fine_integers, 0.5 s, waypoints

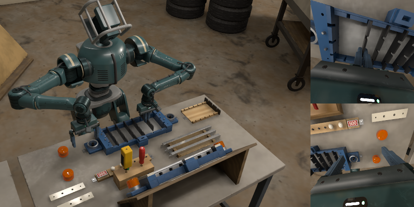R 401 -316 202, 0 1 -100, 0 -100 -1, 110. L 325 101 73, 0 0 -100, -10 -99 0, 4. Base. Camera 1432 -778 1296, -60 51 -61, 60 80 7
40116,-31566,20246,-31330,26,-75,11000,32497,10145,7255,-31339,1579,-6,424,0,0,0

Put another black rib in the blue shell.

40112,-31579,20211,-31324,32,-72,11000,32642,10092,6611,-31338,1589,-5,25,-17,-6,-1
